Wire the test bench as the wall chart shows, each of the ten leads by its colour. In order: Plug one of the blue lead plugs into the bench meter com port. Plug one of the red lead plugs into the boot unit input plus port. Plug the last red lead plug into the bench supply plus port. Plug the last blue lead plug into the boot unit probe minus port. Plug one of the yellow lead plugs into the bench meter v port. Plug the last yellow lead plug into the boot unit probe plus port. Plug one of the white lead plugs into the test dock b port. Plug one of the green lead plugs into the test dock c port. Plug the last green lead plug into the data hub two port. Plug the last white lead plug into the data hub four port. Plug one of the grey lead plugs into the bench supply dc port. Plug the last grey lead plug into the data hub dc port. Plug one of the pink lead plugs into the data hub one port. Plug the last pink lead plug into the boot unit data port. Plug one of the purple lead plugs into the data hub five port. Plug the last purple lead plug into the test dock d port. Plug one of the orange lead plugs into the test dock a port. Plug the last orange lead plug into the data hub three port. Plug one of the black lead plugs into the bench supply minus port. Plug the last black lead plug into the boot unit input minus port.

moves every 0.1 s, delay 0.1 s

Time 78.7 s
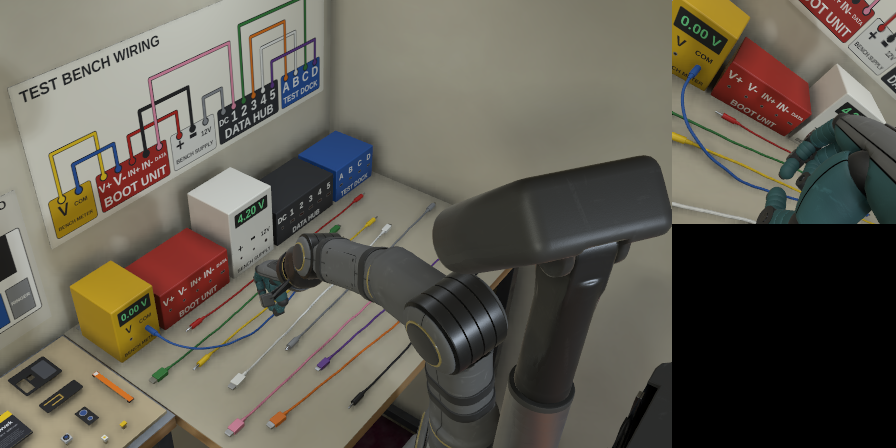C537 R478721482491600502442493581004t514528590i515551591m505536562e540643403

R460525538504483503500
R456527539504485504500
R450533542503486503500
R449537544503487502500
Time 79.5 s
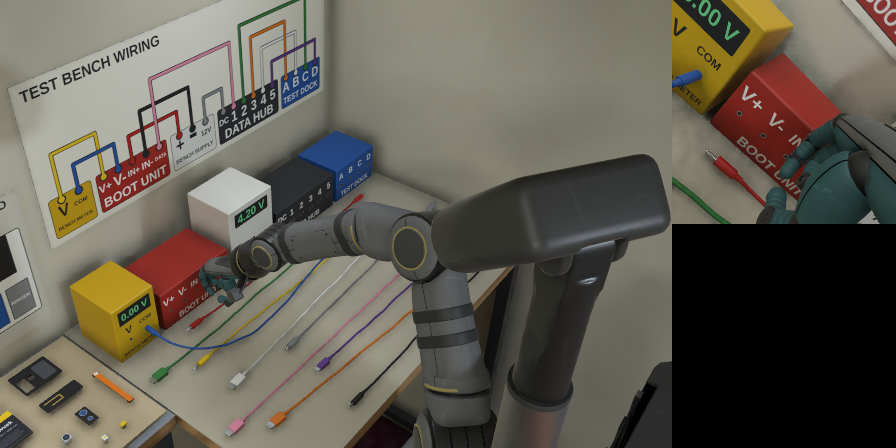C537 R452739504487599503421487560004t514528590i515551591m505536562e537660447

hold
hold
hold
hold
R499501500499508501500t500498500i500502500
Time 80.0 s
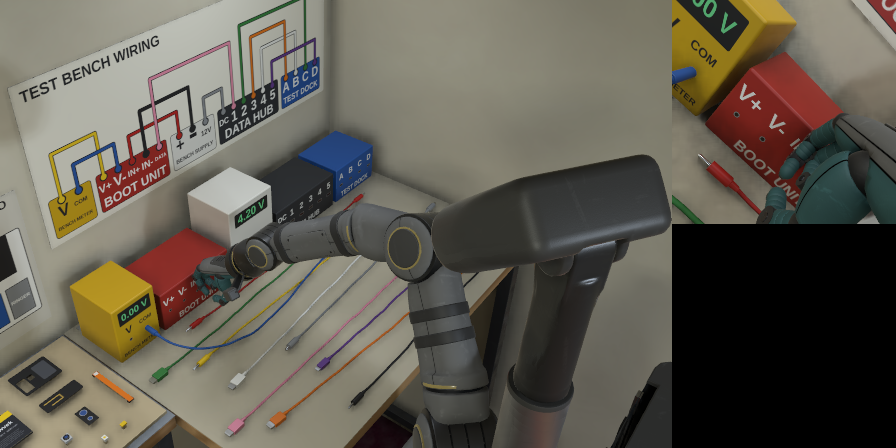C537 R451739505486599504421486559004t514528590i515551591m505536562e536661448

R497503500496516501500
R495505500494527503500
R493506500492535504500
R493505501492540506500
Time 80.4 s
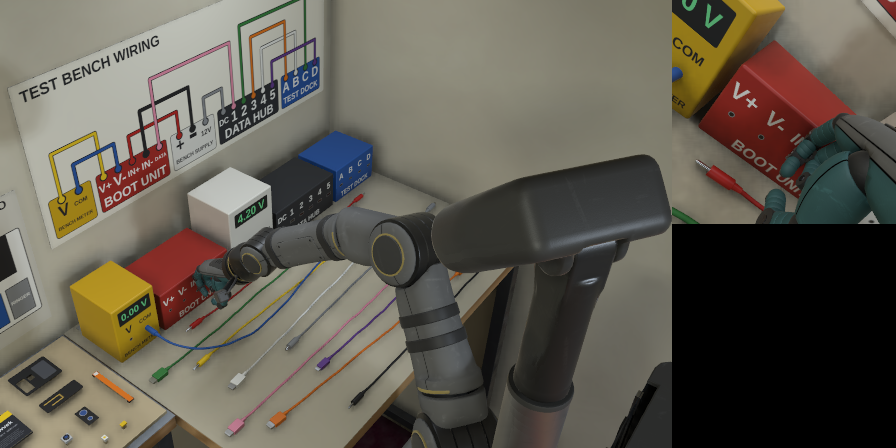C537 R450741505485599501436489576006t514526590i515553591m505536562e527658442

R492504501492543507500
R492503502494544508500
R492504501495545509500
R492504501496545510500
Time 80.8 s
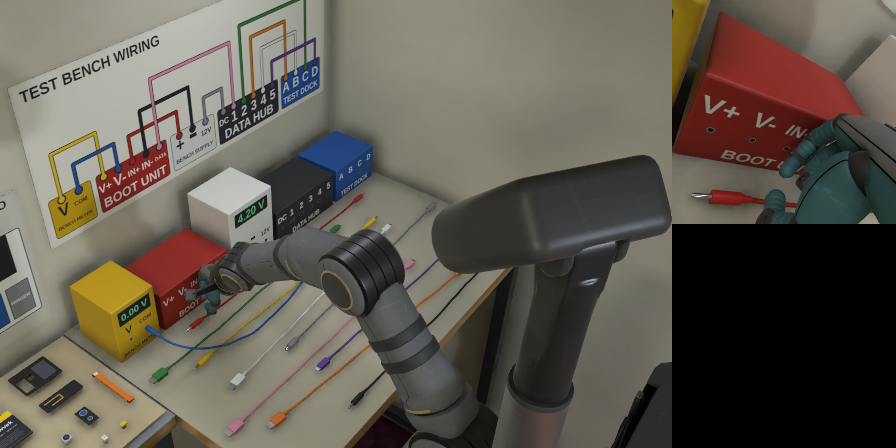C537 R448743505477597501476494597006t514526590i515553591m505536562e511659428

R492504500497545510500
R492505499498545511500
R492507498499544511500
R493508498500543511500
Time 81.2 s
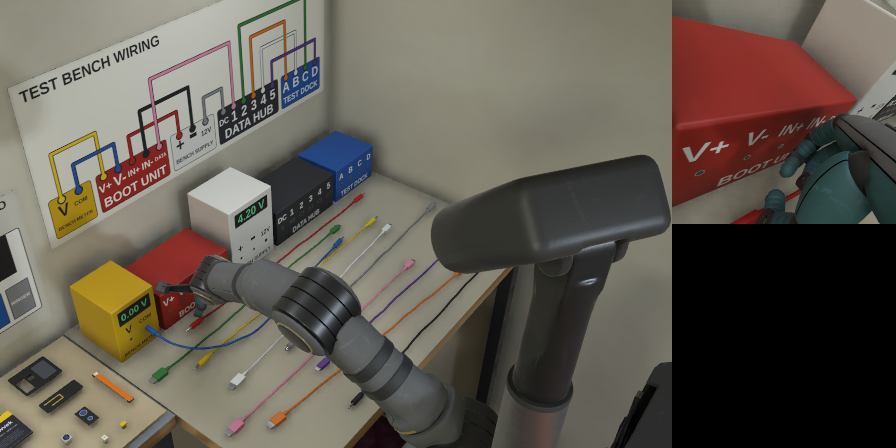C537 R445745505469595510523497597006t514526590i515553591m505536562e498667418

R493510498501539509500
R495514499501529507500
R497518499501518504500
R500518499501509502500
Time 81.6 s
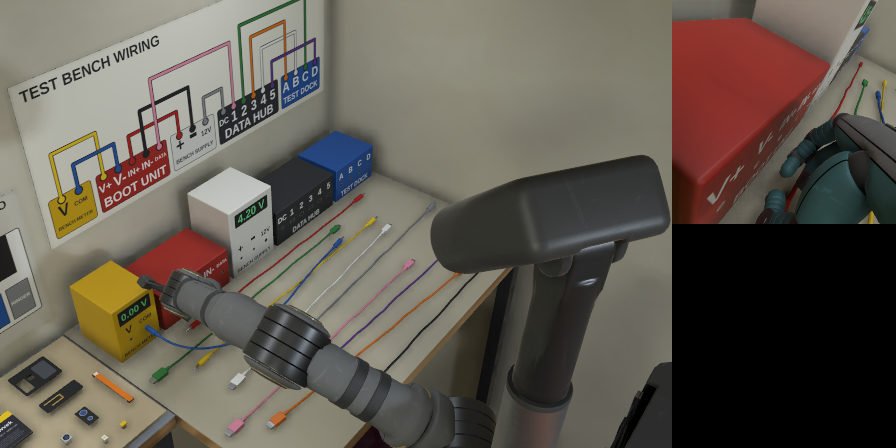C537 R443748505467592521553500584006t514526590i515553591m505536562e492674415

R502514499501505501500
R506508496500505500500
R511504492500507500500
R514501490500509500500
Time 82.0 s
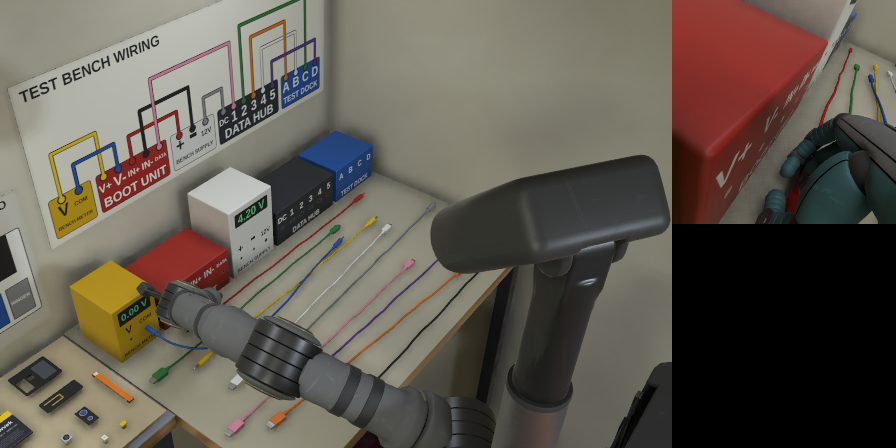C537 R445752504467591524560500580006t515526590i515553591m505536562e490678413

R514499489500510500500
R510491493
R506483497499502499500
R505476500498490498500
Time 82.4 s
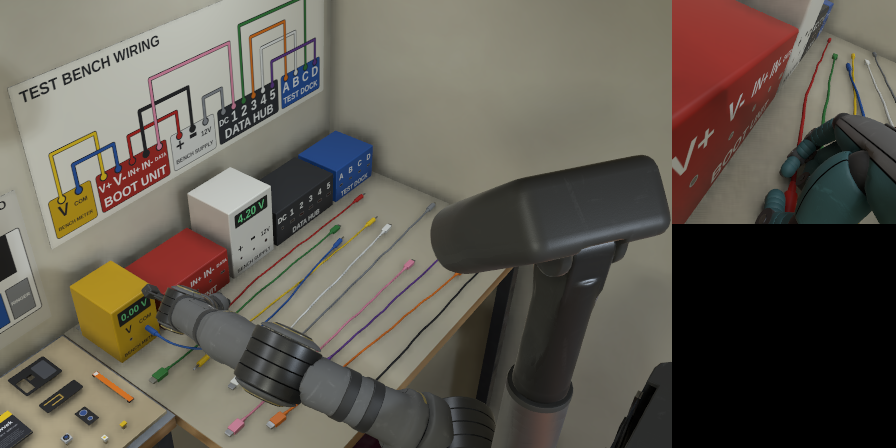C537 R448751501469591527566500575006t515526590i515553591m505536562e490677411

R507473501496479496500
R510473501495469494500
R512475501494462492500
R511479501495458491500
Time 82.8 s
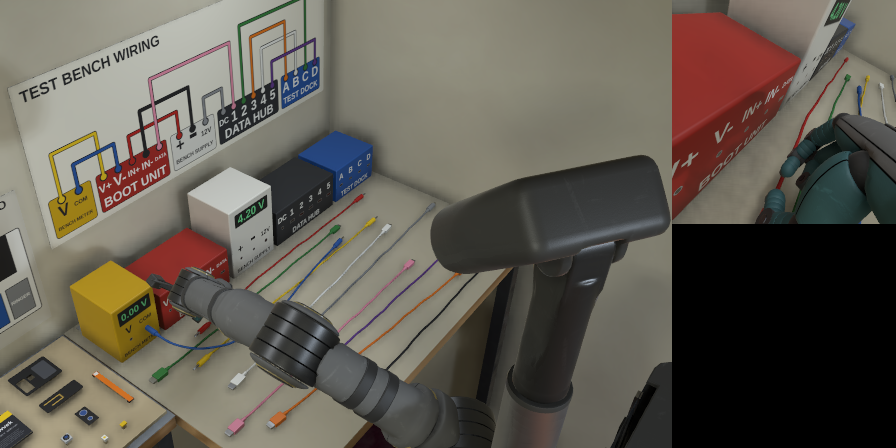C537 R450743501469594515545501589006t515526590i515553591m505536562e498666412

R511482502495456490500
R509486502497456490500
R507488503498456490500
R505492504499456490500
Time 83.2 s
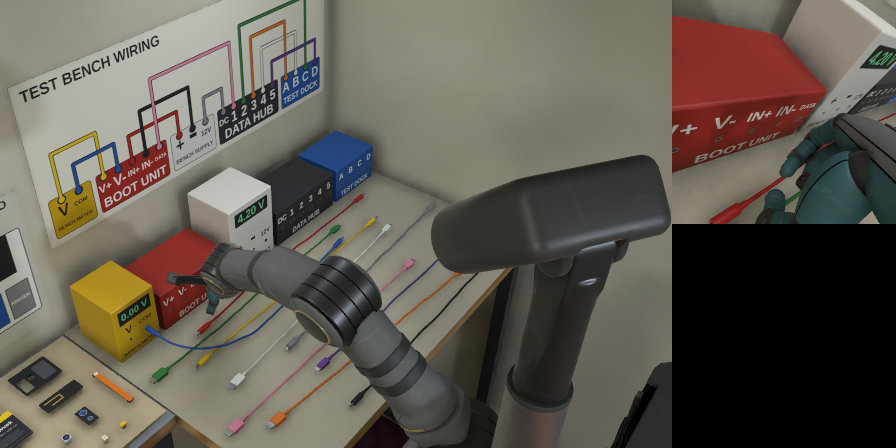C537 R453738501477597498501503600006t515526590i515553591m505536562e510657421

R504495505500456489500
R502498506502456490500
R501501506503457490500
R500503506503461492500
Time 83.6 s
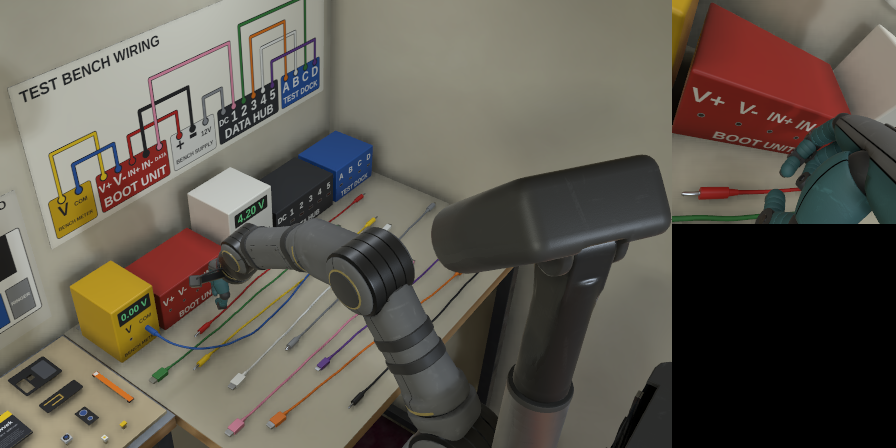C537 R455738502491599491457504590006t515526590i515553591m505536562e519655431

R500505506503467493500
R500504504502478496500
hold
R500501501
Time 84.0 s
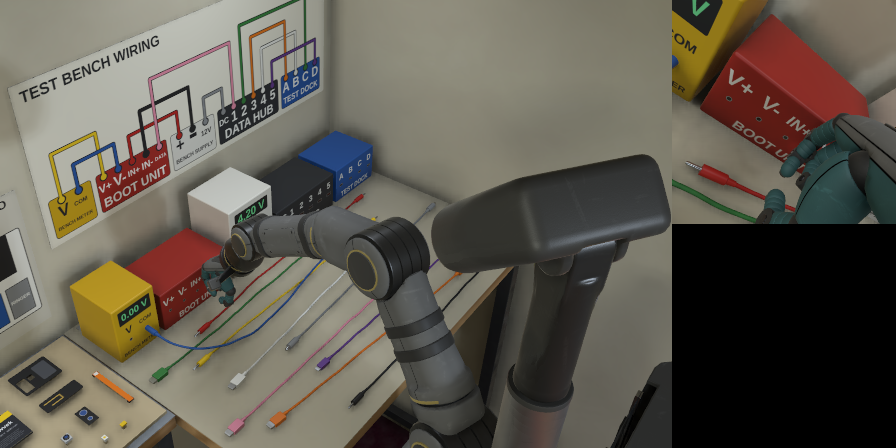C537 R455739504499600493434505575006t515526590i515553591m505536562e523657437

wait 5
R500500500
hold
hold
R497507498500494500500
R493514496500489500500
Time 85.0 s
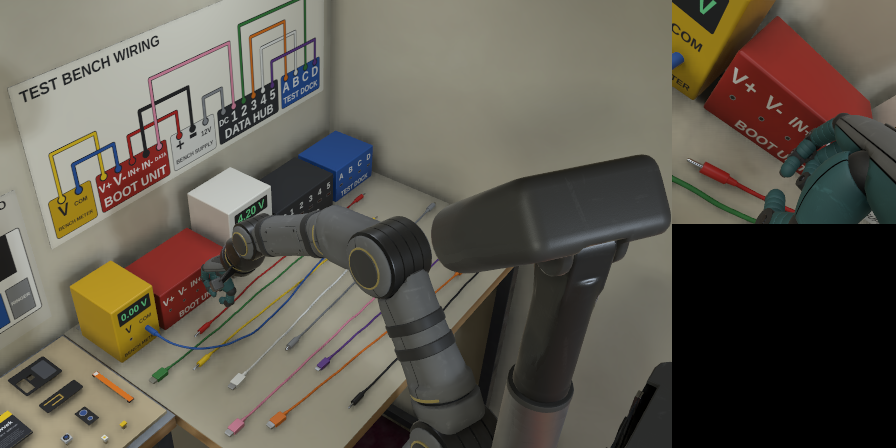C537 R455739504499600493432505574006t515526590i515553591m505536562e524657438

R489523493500482500500
R487528493500480500500
R489528494500483500500
R493525496500489500500
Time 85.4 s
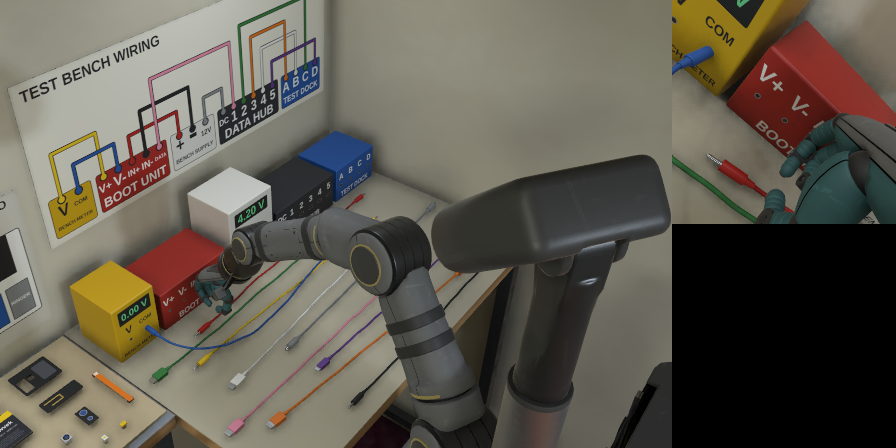C537 R452745502501600493423505563006t515526590i515553591m505536562e524660443

R497519498
R499514499
R500509500
hold
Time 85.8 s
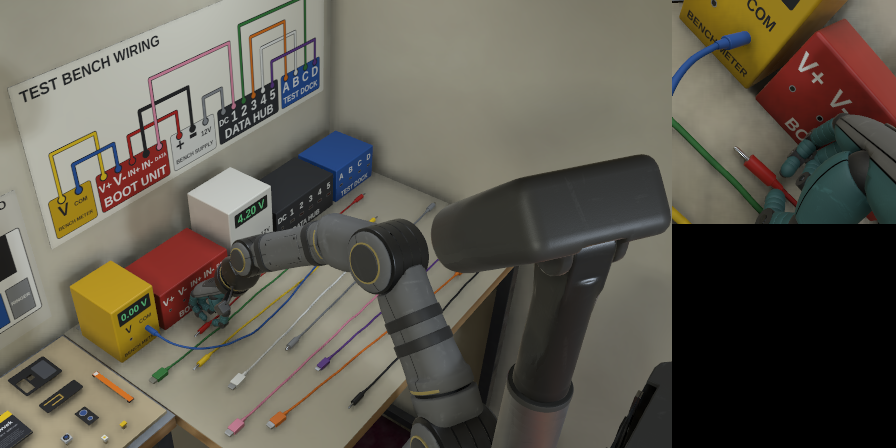C537 R451751501502600493417505555006t515526590i515553591m505536562e524664447

hold
hold
Rt500505501i500496501
hold
Rt500505500i500496501
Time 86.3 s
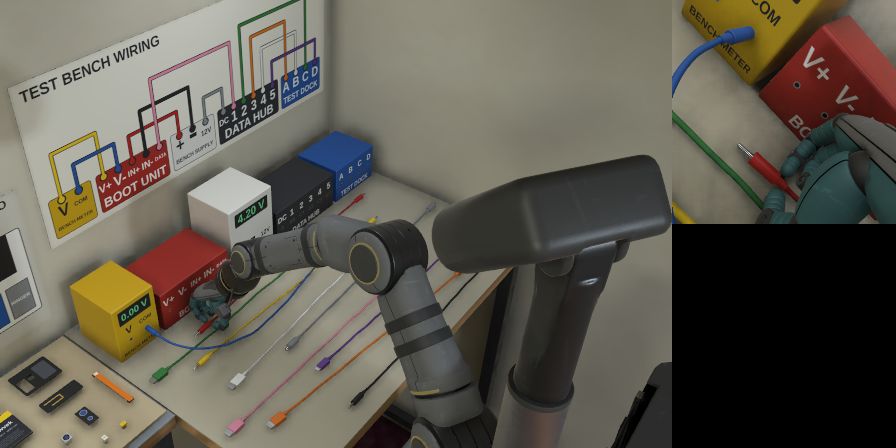C537 R451752501501600493417505555004t515527591i515551591m505536562e524665447

Ri500495500
Rt500503499i501495500
Rt500503500i501495500
Rt500498500i500499500
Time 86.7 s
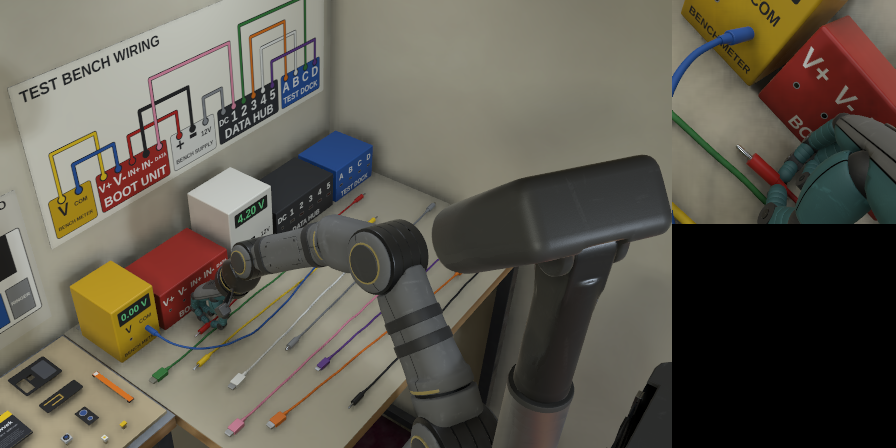C537 R451752501501600493417505555000t515530591i516546592m505536562e524665447

Rt501508495i501492495m500500499
Rt502518488i503484488m500500497
Rt504523483i505480483
Rt504521485i505481485m500500497
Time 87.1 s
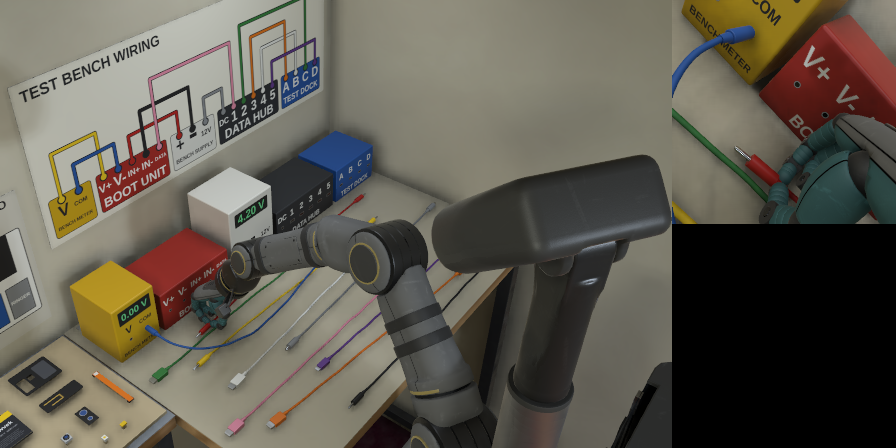C537 R451752501502600493417505555000t515532589i516544590m505536560e524665447

Rm500500497
Rt504521486
Rt504521485i505481485m500500497
R500497500
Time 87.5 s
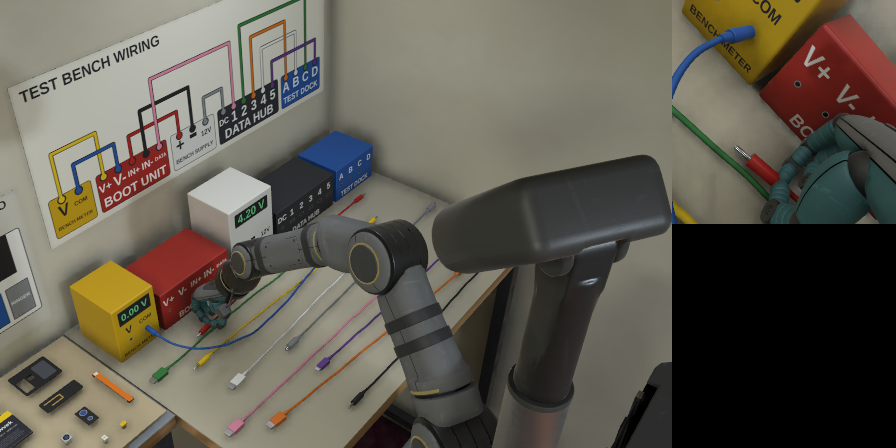C537 R451752501502600493417505555000t515533589i516544590m505536557e524665447

R500491500
R501482496498503499500t504522485i505480484m500500498
R502473487497509496500
R504469474494518493500
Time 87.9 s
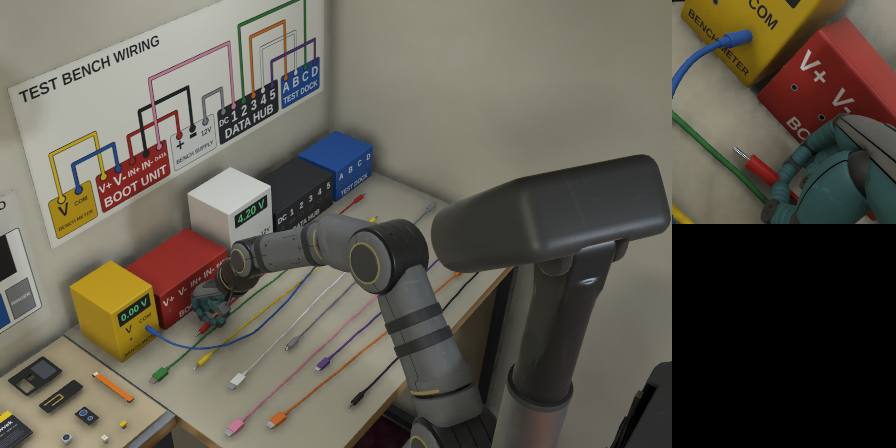C537 R451750500502600492418506556000t514533590i516544591m505537554e524663445

R506468461491528491500t504520487i505482486m500501499
R507469453489537490500t503518489i504484488
R507471448488542491500t503515491i503486490m500501500
R505475447490545494500t502512492i502488492m500500502
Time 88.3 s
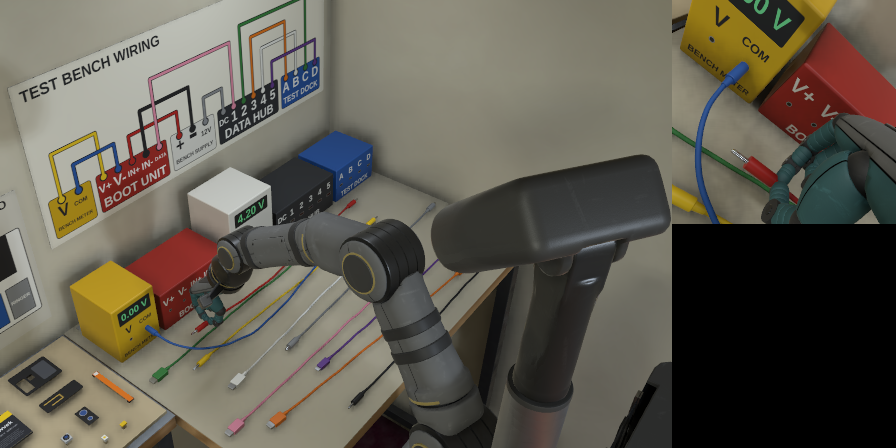C537 R453740489507598482437519575000t514533591i516544592m505537553e520654430

R503479447493547496500t502509494i502491494
R500484448496547498500t501506496i501493496m500499503
R497489449500547499500t501504498i500495498m500499503
R493494451504547500500t501505498m500500503
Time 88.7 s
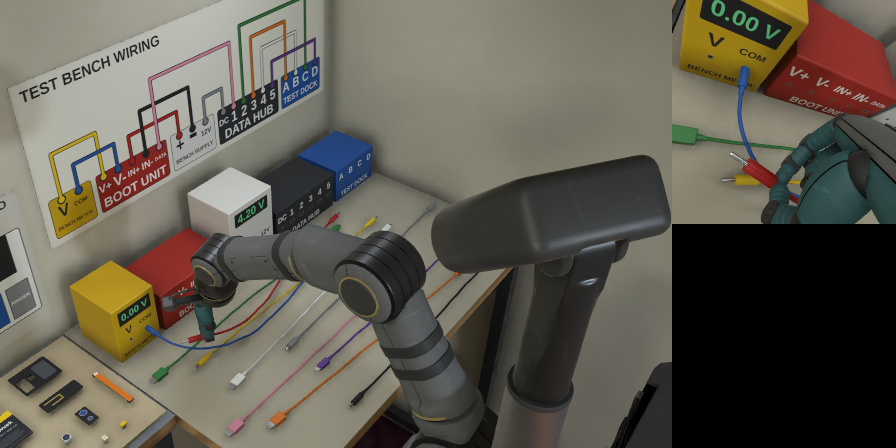C537 R453735474501596472474527593000t514532591i516544592m505537555e520651420

R490500454509546499500t501506497i501494497
R486504457513545498500t502507497
R482508460516544496500t502508496i502493495
R480510465517541494500
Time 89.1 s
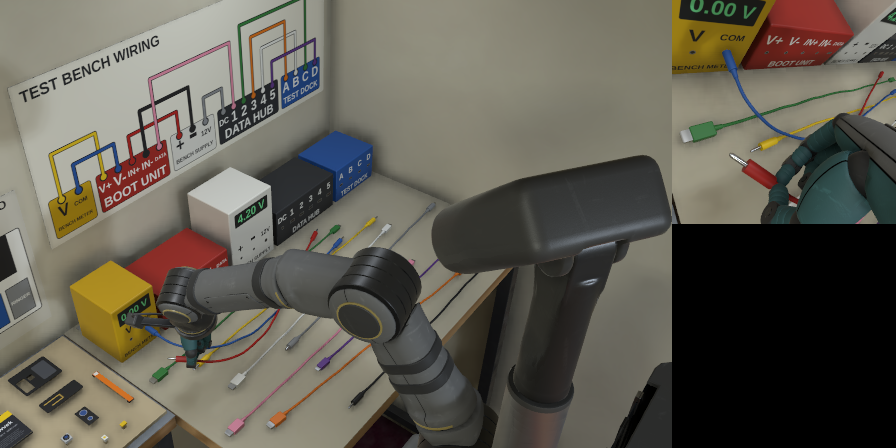C537 R450734458489598483526519595000t514532591i516544592m505537558e514652410

R481511470516535493500
R485510478512526493500
R491507487508516496500t502505498i496497498
hold
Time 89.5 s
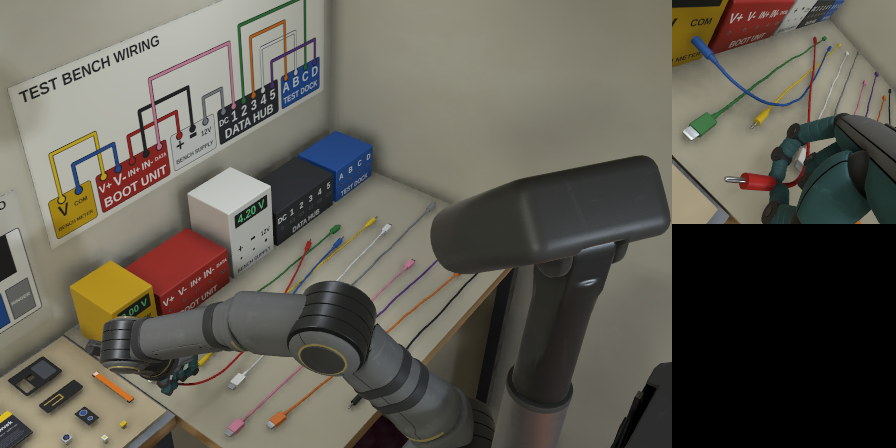C537 R445737450492600501557504582000t513532591i521543591m505537558e505658405

Ri497496498m500500501
hold
Rt502505497i501494497
Rt502506497i501493496
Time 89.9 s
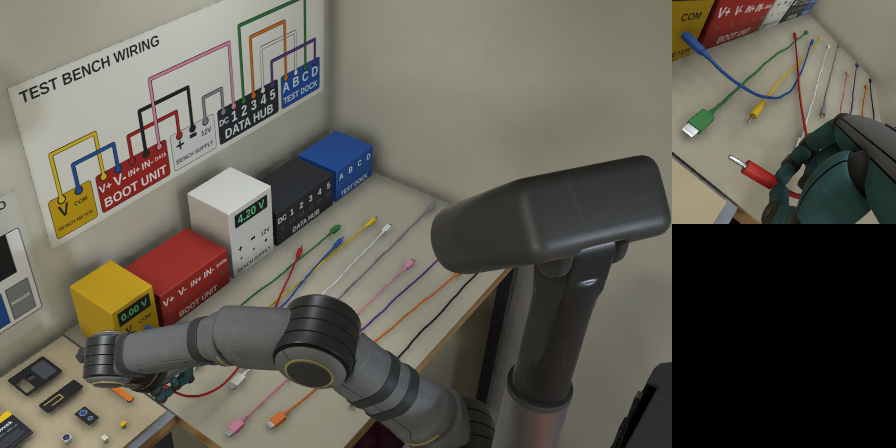C537 R444738449494600505563500578000t513532591i516545592m505537559e502661404

hold
Rt502508496i501493495m500500499
R501499502
Rt502509495i501491494
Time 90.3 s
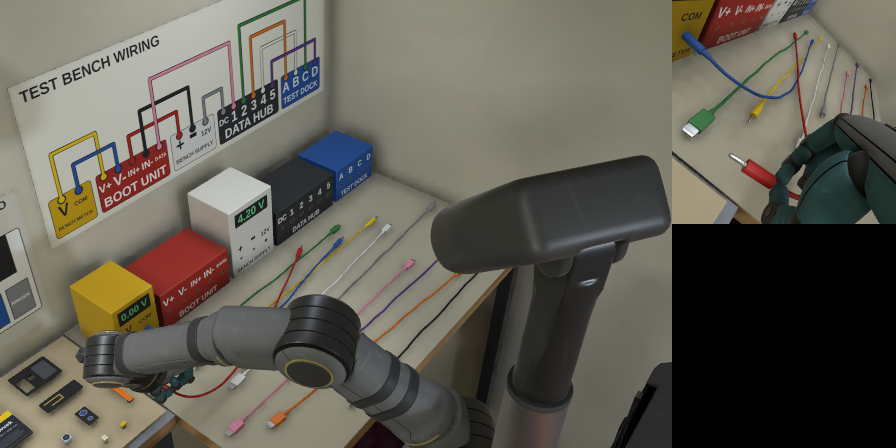C537 R444738449494600505562500578000t513532591i516544592m505537559e502661404

hold
hold
hold
Rt502505497i498496497
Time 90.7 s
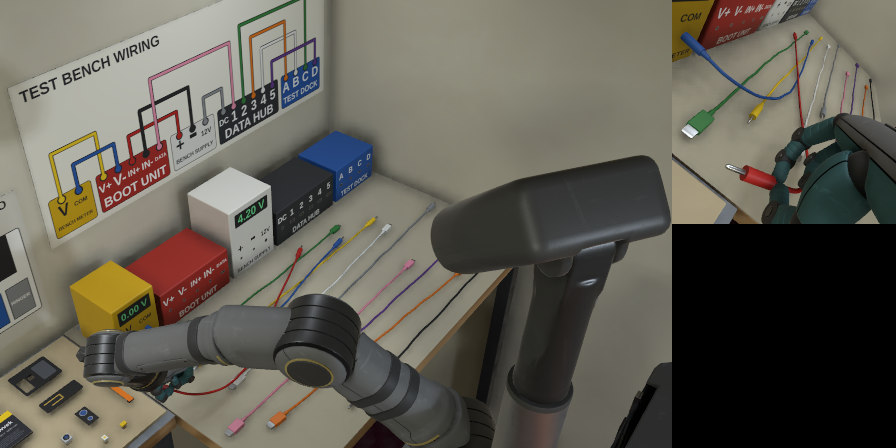C537 R444738449494600505562500578000t513532591i519543592m505537558e502661404

B500499500
B500492500
B500479500
R501499502499500500500 B500464500
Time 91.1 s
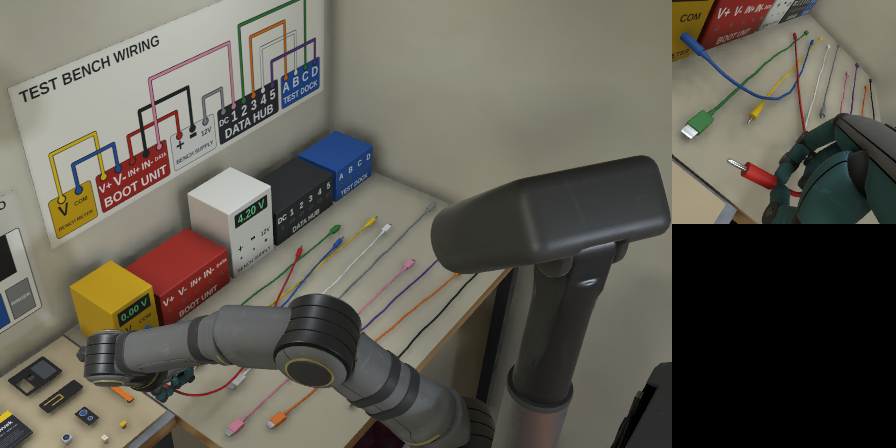C537 R445738450494600505562500578000t513532591i517544592m505537558e504661407

R502499503 B500451499
B500442499
Rt502507497i500493496 B500437499
B500436499
